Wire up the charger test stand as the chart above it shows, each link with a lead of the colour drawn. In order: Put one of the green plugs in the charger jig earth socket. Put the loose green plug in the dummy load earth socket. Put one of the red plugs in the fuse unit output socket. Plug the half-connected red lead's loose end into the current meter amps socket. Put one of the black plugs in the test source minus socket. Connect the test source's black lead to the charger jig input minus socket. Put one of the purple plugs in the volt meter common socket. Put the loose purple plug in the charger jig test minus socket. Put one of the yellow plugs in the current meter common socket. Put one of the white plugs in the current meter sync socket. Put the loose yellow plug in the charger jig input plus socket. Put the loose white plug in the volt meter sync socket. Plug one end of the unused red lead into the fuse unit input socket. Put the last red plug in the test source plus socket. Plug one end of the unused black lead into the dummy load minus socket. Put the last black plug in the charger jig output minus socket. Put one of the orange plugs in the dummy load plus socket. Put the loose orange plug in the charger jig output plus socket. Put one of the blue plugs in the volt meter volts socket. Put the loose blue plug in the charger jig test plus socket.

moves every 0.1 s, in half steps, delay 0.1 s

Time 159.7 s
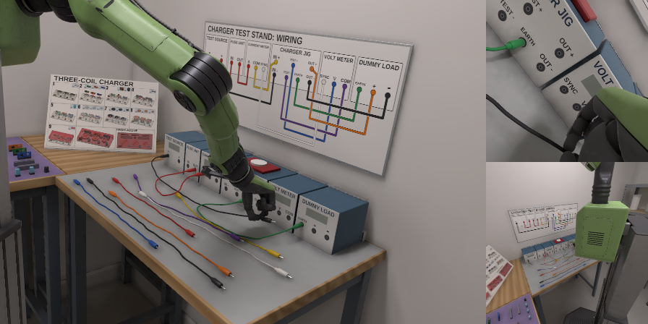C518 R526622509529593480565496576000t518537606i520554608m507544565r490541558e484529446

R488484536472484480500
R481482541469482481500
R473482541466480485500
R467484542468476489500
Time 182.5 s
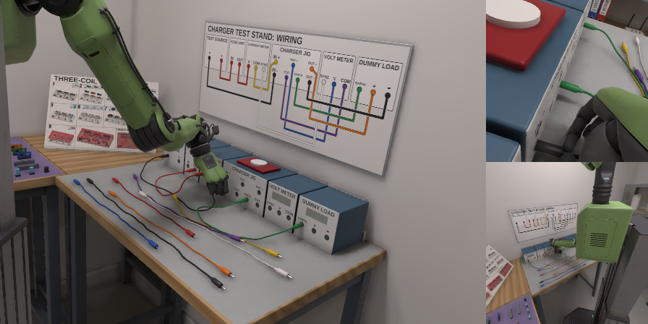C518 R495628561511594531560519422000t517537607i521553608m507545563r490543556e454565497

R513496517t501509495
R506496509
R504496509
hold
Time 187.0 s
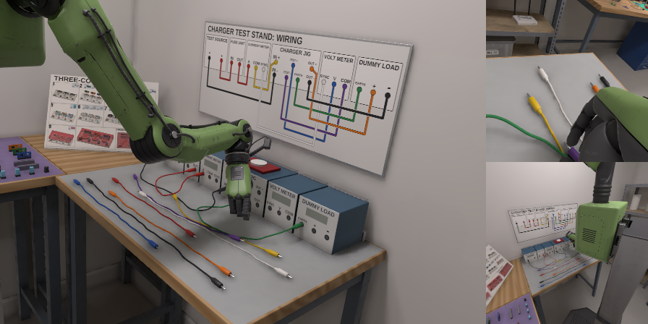C518 R517619503523597510490512401007t518532606i518563608m507544575r490540566e461563469

R500500502
hold
hold
hold
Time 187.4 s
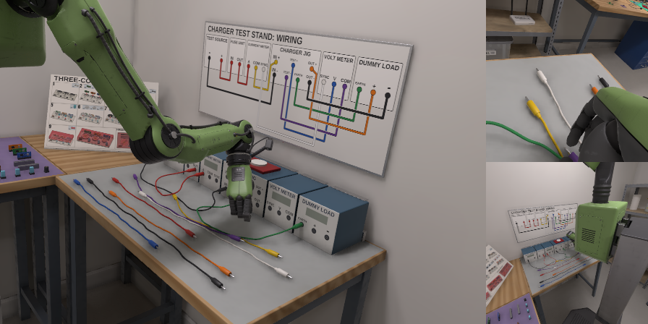C518 R517619504523597510490512401007t518532606i518563608m507544575r490540566e461563469

R503500513500510502500
R506502528499522506500
R509498537496530509500
R508496530492534511500
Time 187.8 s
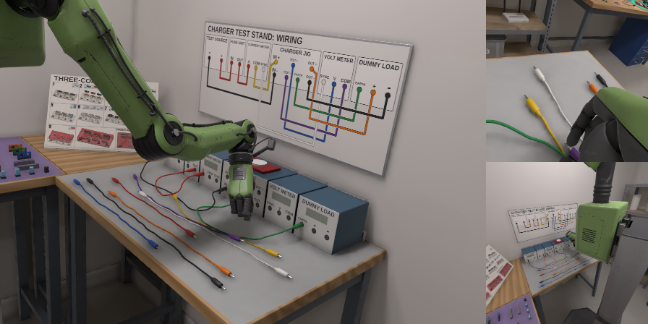C518 R518619507522597507481511403007t518532606i518563608m507544575r490540566e464560478

R504494519489536512500
R494496507487534512500
R479502494483532515500
R461510484480528518500
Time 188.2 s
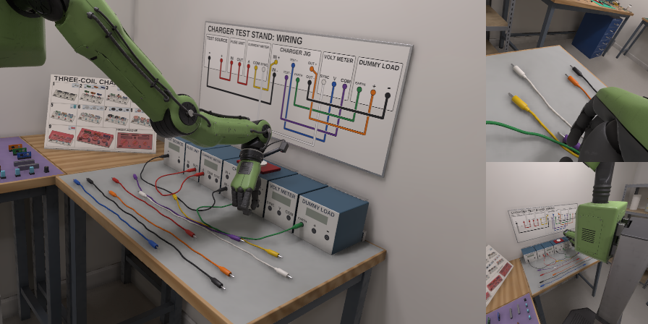C518 R518619510514599495457501410007t518532606i518563608m507544575r490540566e469550493

R445518480478522518500
R437522479478516516500
R441522482483512515500
R452516486487508512500
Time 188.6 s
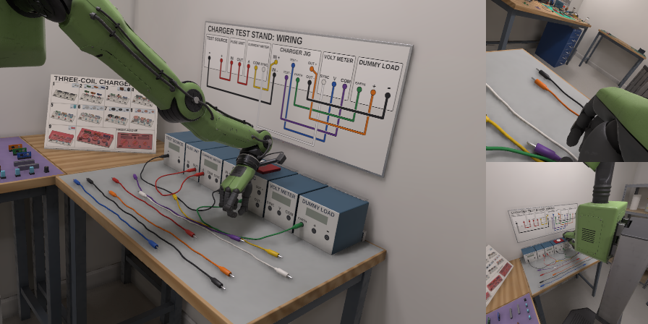C518 R506623505500598479445482418007t518532606i518563608m507544575r490540566e469546499

R473510492
R491504496498500502500
hold
hold
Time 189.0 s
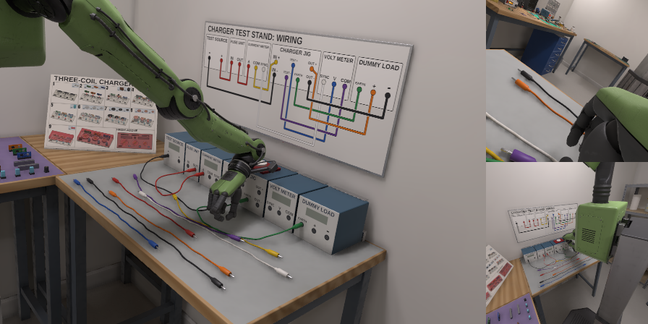C518 R501624504495597475444477421007t518532606i518563608m507544575r490540566e468547500

R505506497501498496500t500497500i500503500
R511512496504496491500
R516516491507494487500
R519518488507492485500
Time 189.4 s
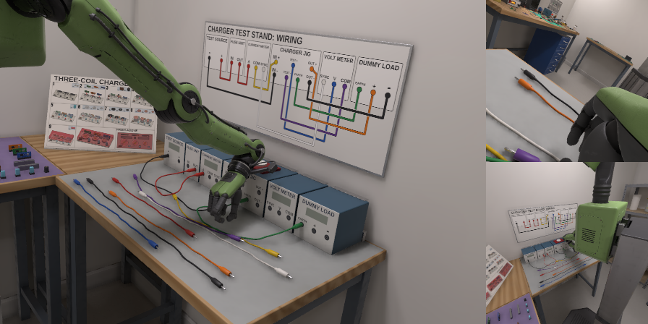C518 R503626503500597476445480419010t517529606i518565608m507544575r490540566e467550497

R517520485507492485500
R515522487510492484500
R512524490509492486500
R508524491508492489500
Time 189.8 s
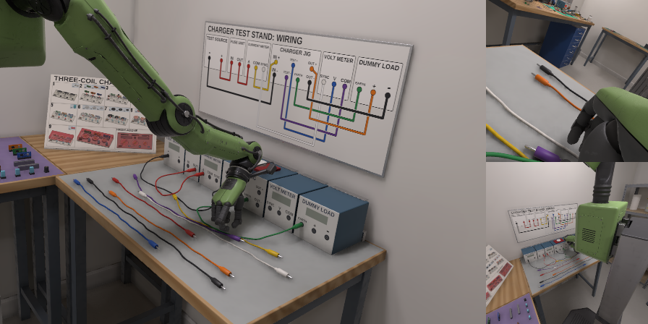C518 R507630501512598482448491415011t518529606i518566608m507544575r490540566e464557489

R505522495506494493500
R502518498505498497500
R500510500502500498500
hold
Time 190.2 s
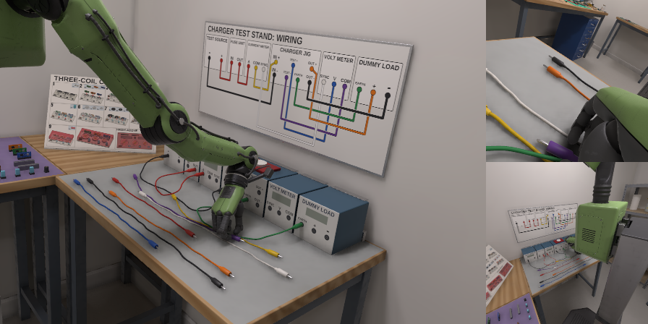C518 R508634500516598486450496413010t518529606i518566608m507544575r490540566e463558487

hold
hold
Rt500499501
Rt500504501i500495500
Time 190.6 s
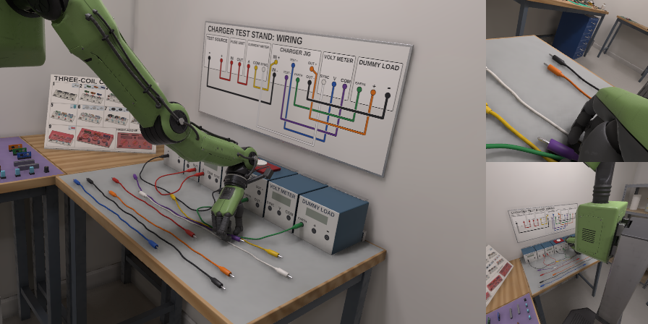C518 R508634500516598487450496413010t518529606i518566608m507544575r490540566e463558487

hold
Ri500495500
Rt500502500i501495500
Rt500502500i501495500
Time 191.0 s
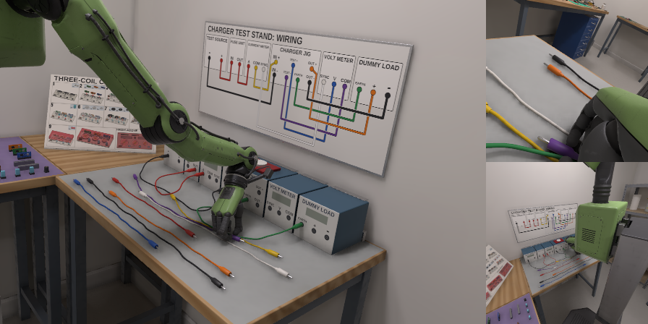C518 R508634500516598487450496413005t518533607i518561608m507544575r490540566e463558487

Ri500499500
Rt499503500i499501500
Rt500501499i500497499m500500499
Rt500503498i501494498m500500497r500500498
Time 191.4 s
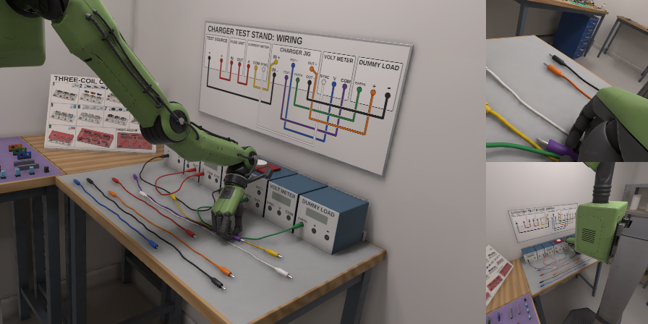C518 R508634500516598487450496413003t518534607i518559608m507544575r490540566e463558487

Rt501506497i502491496r500500497
Rt501508496i502491495m500500497r500500497
Rt500508496m500500497r500500497
Ri501492496m500500497r500500497
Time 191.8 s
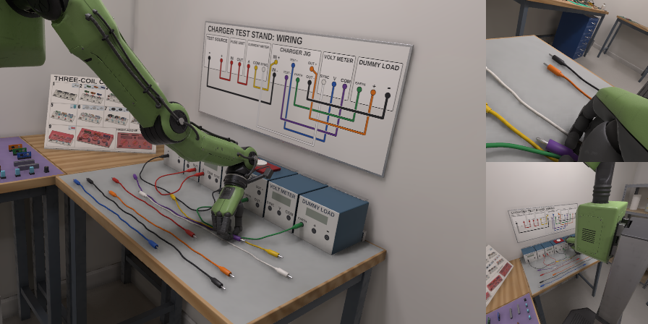C518 R508634500516598486450496413002t518533606i519557608m507544571r490540563e463558487

Rm500500497r500500497
R499500496m500500497r500500497
R498496489498498498500m500500497r500501497
R492494478499494496500t500508496m500500497
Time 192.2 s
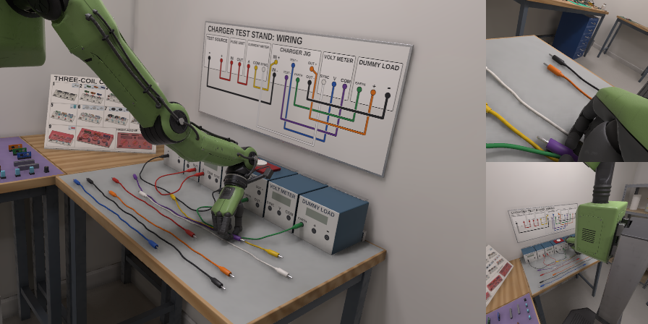C518 R508634499516598486450496413001t518534606i519557608m507544567r490541559e462559486

R485494464498492491500m500500497r500501498
R475498452498490491500i501492496m500500497r500501498
R468500446495490493500m500501498
R463504450495494497500t499509495r500501499
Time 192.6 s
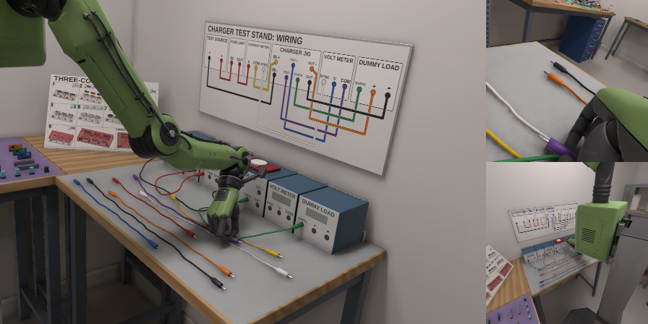C518 R505633492523596486456498410002t520533607i519555607m507544564r490542557e457566472

R463510460491500502500t497511494
R475508474493502503500i501493496
hold
hold
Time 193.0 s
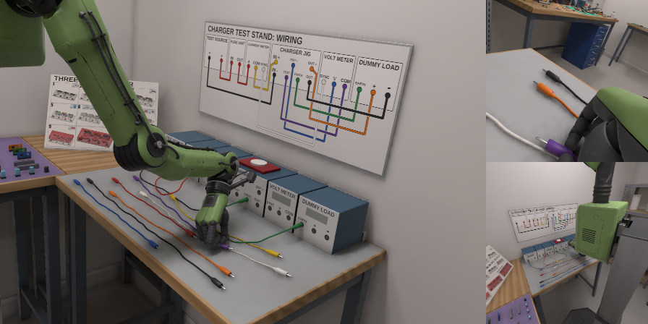C518 R500634485523596482456494410001t519534606i519555608m507545563r490543556e454568467

hold
hold
hold
R500500500
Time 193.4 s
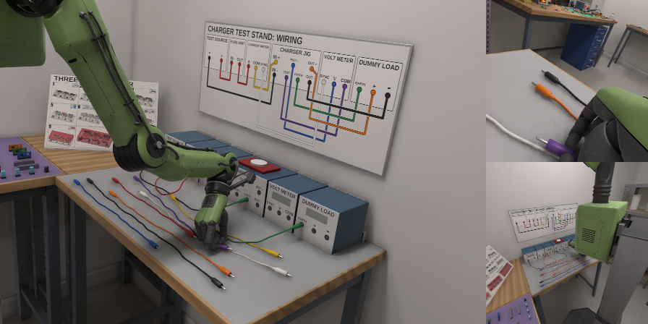C518 R500634485522596482456493410000t519535606i519556608m507545563r490543556e454568467

hold
hold
hold
R500500500
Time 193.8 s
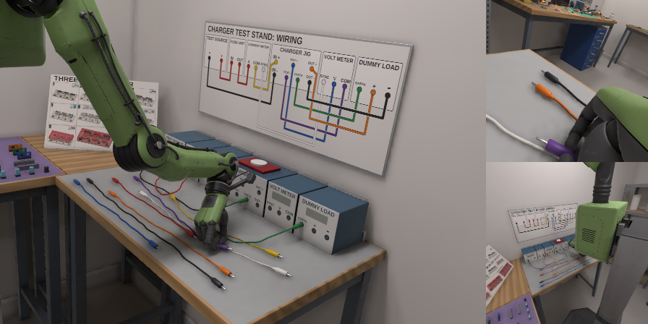C518 R500634485522596482456493410000t519535606i519556608m507545563r490543556e454568467

hold
hold
hold
Rt500508497
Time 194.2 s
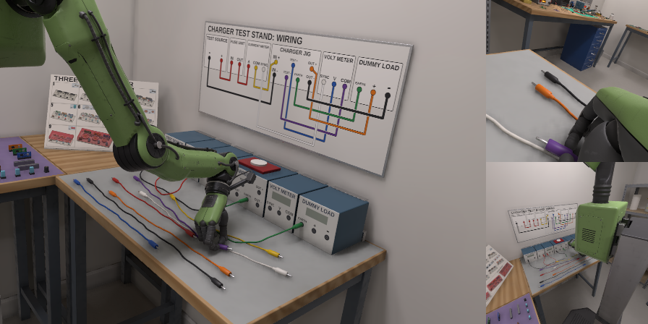C518 R500634485522596482456493410000t519535606i519556608m507545563r490543556e454568467

Rt500506498i501494497m500500502r500500501
Rt499501500i500501499m500499506r500499505
Rt499496502i499507500m500497508r500497507
Rt499495501i499508500m500499505r500499506
Rt499494501i499507500r500499505
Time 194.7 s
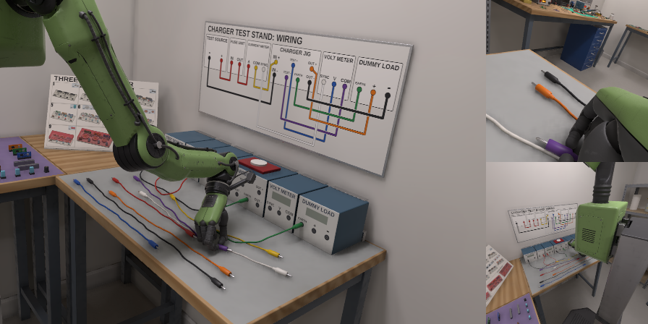C518 R500634485522596482456493410004t518533606i518562608m507542570r490541562e454568467

Ri500503500m499501504r500500504
Rt499496501
R500500500i500499500
R500494500505494497500
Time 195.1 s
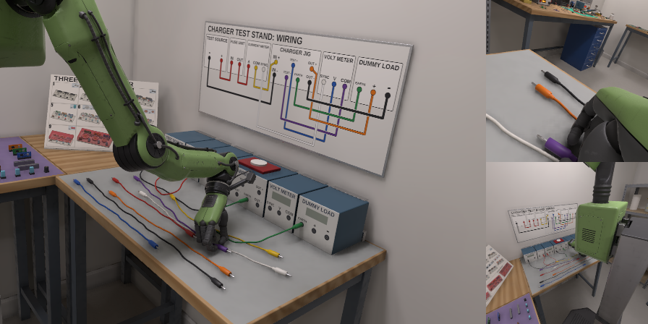C518 R500634485522596482456493410009t518530606i518565608m506543574r490540566e454568467

R500488500510488490500
R491480502515484487500t499500500
R480476508517482489500t500502500
R470478514516484491500
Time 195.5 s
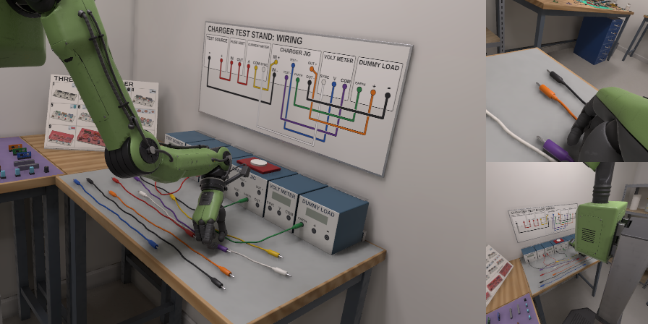C518 R498631486530595494466505406010t517529607i518564608m506543574r490541566e450570458

R468484518515488495500
R477492514511492498500
hold
hold
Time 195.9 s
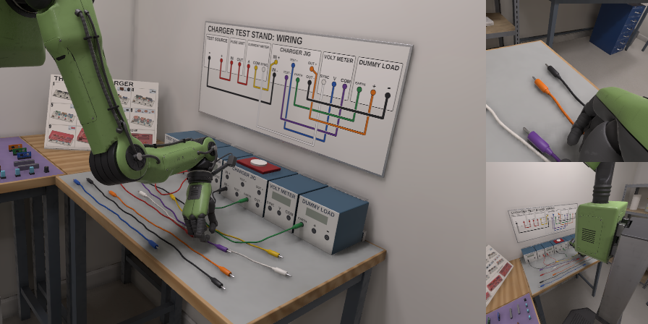C518 R494628489533594503472512405009t517530607i518564608m506543574r490541566e446571453

hold
hold
R493490515508492500500t500502500i500498500
R484482529517484497500t500501499i500497499r500500499
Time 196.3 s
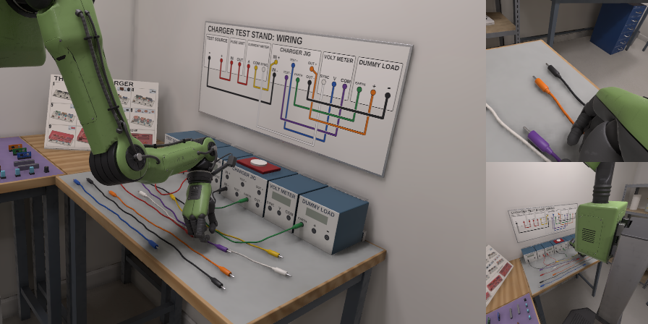C518 R494628490533594505474514405008t517530607i518564608m506543574r490541566e446571452

R473484533521480498500i500498500r500499500
R468492528521482498500t501502499i501497499r500500499
R476498517513488499500t500499500i500499500r500500501
Rt500500501
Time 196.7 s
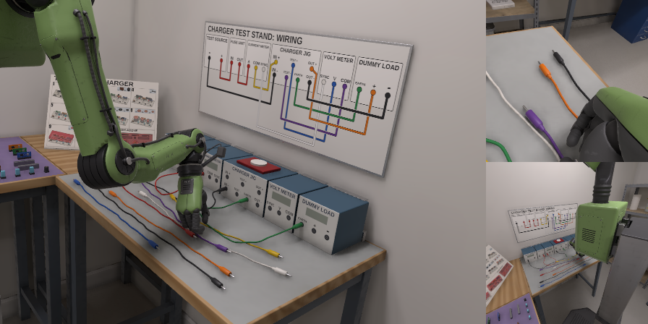C518 R488626496533592521486527405006t518532606i518562608m506543574r490540566e441572448

hold
R500502500500500500500
R500500500r500500499
R500488500t500500499e500490500
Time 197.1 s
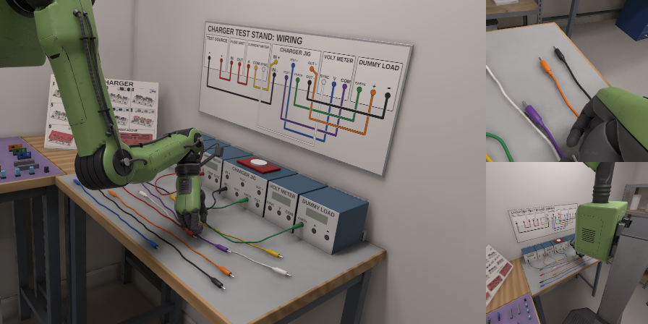C518 R488626496533592521486527405006t517532607i518562608m506543574r490540567e441572448

R500472500e500472502
R500458500e500458502
R500452500e500454500
R500456500e500456500
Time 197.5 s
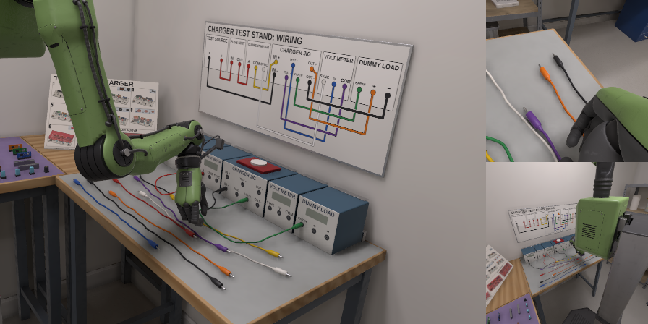C518 R488618497533592521486527405006t517532606i518562608m506543574r490540566e441565448

R500468500e500464500
hold
R500496500
hold
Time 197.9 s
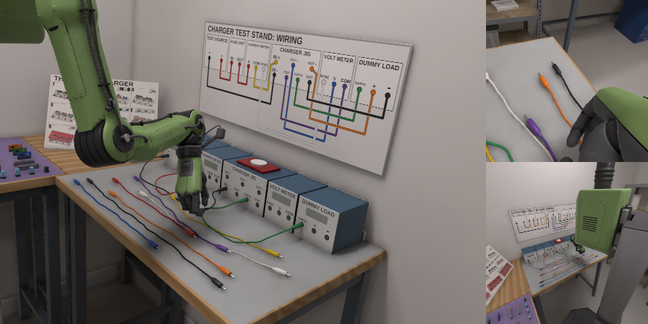C518 R488614496533592521486527405006t517532606i518562608m506543574r490540566e441561448

hold
hold
B500500499
B500500491
B500500477
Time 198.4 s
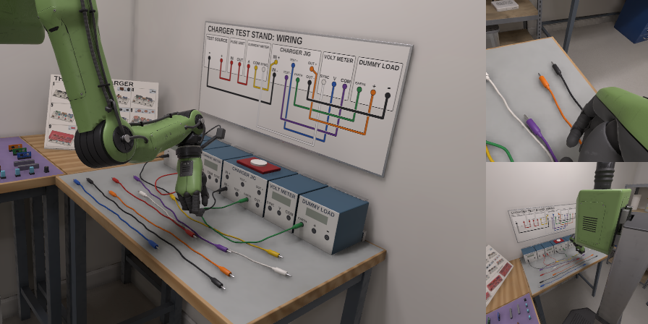C518 R488614496533592521485527405006t517532606i518562608m506543574r490540566e441561448

R500500498 B500500460
B500500445
B500500435
R498500498 B500500428
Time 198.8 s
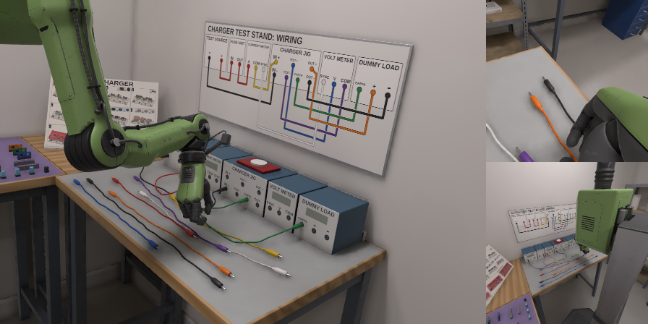C518 R491614478535592516472527408006t517532606i518562608m506543574r490540566e438561437

B500500425
B500500424
B500500429
B500500437
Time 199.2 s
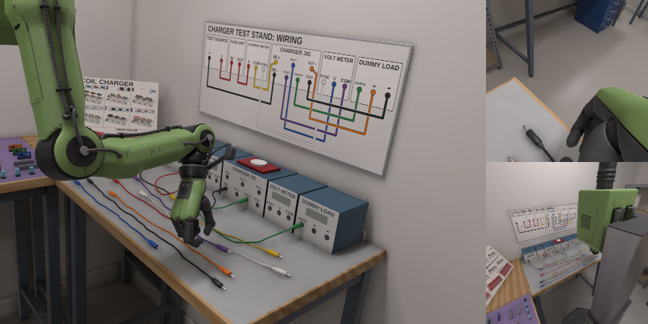C518 R491614452538592508453527416006t517532606i518562608m506543574r490540566e430561423

B500500449
B500500462
B500500479
R502500502 B501500496
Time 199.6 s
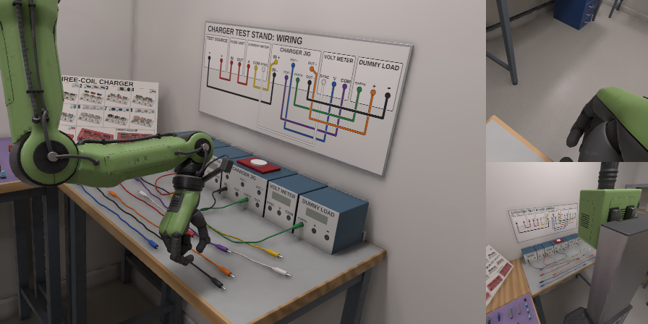C518 R489614438539592504444527422006t517532606i518562608m506543574r490540566e425561417

B506500516
B513500536
R503500505 B521501554
R505500507 B525501564
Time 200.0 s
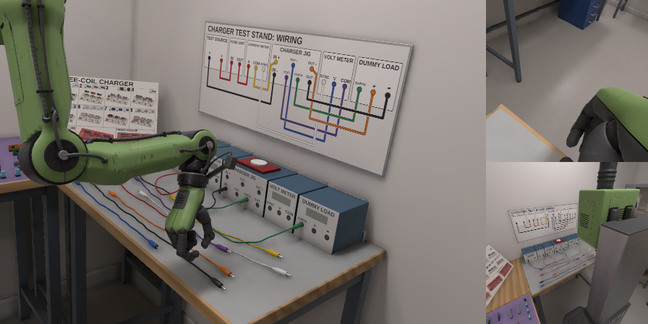C518 R494614451539592508451528417006t517532606i518562608m506543574r490540566e432561425

B526502566
B524501561
B519501550
B513501532
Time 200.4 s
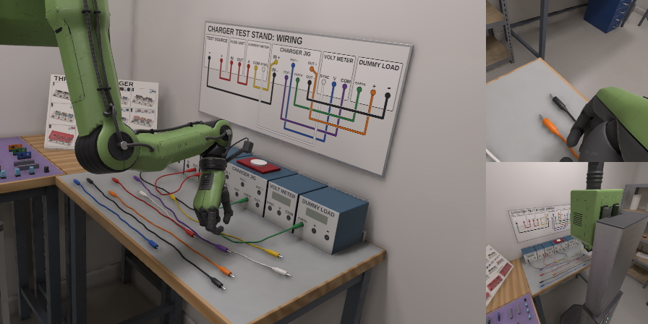C518 R503614480536592514465527410006t517532606i518562608m506543574r490540566e446561443

B505500514
R499500496
hold
hold
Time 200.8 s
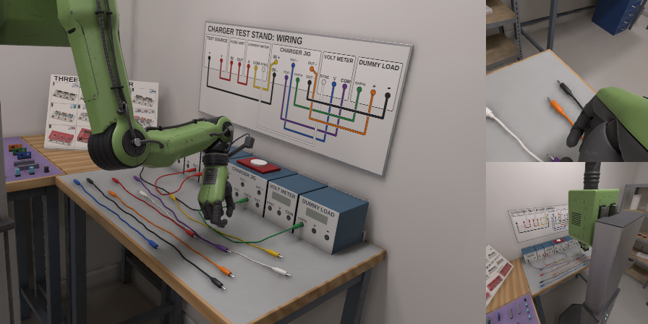C518 R503614483536592515468527409006t517532606i518562608m506543574r490540566e448561445

hold
hold
R490518510498506508500
R478536516495512515500
